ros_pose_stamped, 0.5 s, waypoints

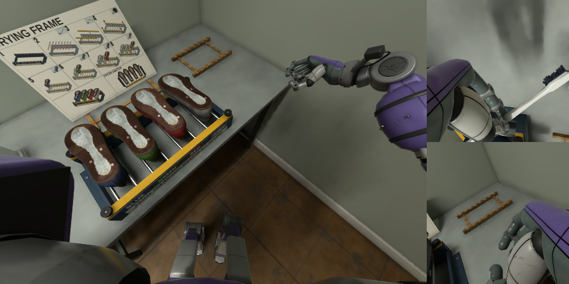R 544 -182 192, -13 81 -57, 99 12 -5, 13, tips 17 27 107, 17 67 108, 6 44 74, -10 40 66. L 88 638 155, 91 -36 -22, 36 38 85, 0, tips 15 -38 124, 21 -53 125, 3 -52 124, -12 -51 121. Base. Head 6 63. Camera 132 6 536, 45 5 -89, 10 -99 0
right_pose: {position: {x: 0.5439, y: -0.1816, z: 0.1924}, orientation: {x: -0.598, y: -0.655, z: -0.288, w: 0.360}}
right_gripper: {position: 0.0128}
right_thumb: {thumb_x: 0.0171, thumb_y: 0.0274, thumb_z: 0.1066}
right_index: {index_x: 0.0174, index_y: 0.0666, index_z: 0.1079}
right_middle: {middle_x: 0.0064, middle_y: 0.0437, middle_z: 0.0743}
right_ring: {ring_x: -0.0100, ring_y: 0.0403, ring_z: 0.0661}
left_pose: {position: {x: 0.0882, y: 0.6378, z: 0.1546}, orientation: {x: 0.517, y: 0.587, z: 0.210, w: 0.587}}
left_gripper: {position: 0.0000}
left_thumb: {thumb_x: 0.0150, thumb_y: -0.0380, thumb_z: 0.1235}
left_index: {index_x: 0.0206, index_y: -0.0527, index_z: 0.1249}
left_middle: {middle_x: 0.0033, middle_y: -0.0525, middle_z: 0.1243}
left_ring: {ring_x: -0.0124, ring_y: -0.0511, ring_z: 0.1207}
base: {forward: 0.0000, left: 0.0000, turn_left: 0.000}
head: {pan: 0.100, tilt: 1.099}

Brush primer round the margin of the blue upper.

right_pose: {position: {x: 0.5439, y: -0.1817, z: 0.1924}, orientation: {x: -0.598, y: -0.655, z: -0.288, w: 0.361}}
right_thumb: {thumb_x: 0.0171, thumb_y: 0.0275, thumb_z: 0.1066}
right_middle: {middle_x: 0.0064, middle_y: 0.0438, middle_z: 0.0744}
right_ring: {ring_x: -0.0100, ring_y: 0.0403, ring_z: 0.0662}
left_pose: {position: {x: 0.0882, y: 0.6377, z: 0.1547}, orientation: {x: 0.517, y: 0.587, z: 0.210, w: 0.586}}
left_thumb: {thumb_x: 0.0171, thumb_y: -0.0727, thumb_z: 0.1052}
left_index: {index_x: 0.0188, index_y: -0.0305, index_z: 0.1131}
left_middle: {middle_x: 0.0040, middle_y: -0.0472, middle_z: 0.1215}
left_ring: {ring_x: -0.0122, ring_y: -0.0474, ring_z: 0.1188}
base: {forward: 0.0461, left: -0.0764, turn_left: 0.000}
head: {pan: 0.100, tilt: 1.098}
